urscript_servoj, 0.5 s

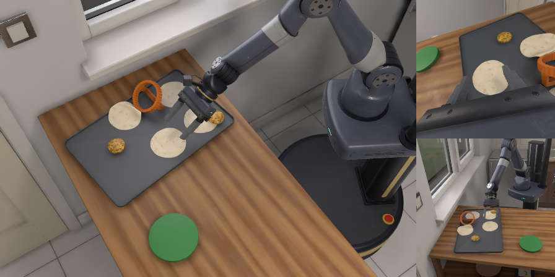R joints 0 46 90 100 26 58, 665 103 71, 68 44 -58, 55 -83 1, 72. Torso joints 491. Camera 610 881 1191, -3 -55 -84, -100 6 0
servoj([-0.0079, 0.7957, 1.5701, 1.7507, 0.4615, 1.0036])
rq_move(88)
set_torso([0.491])

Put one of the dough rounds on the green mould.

servoj([-0.0380, 0.9290, 1.4712, 1.8505, 0.4490, 0.9166])
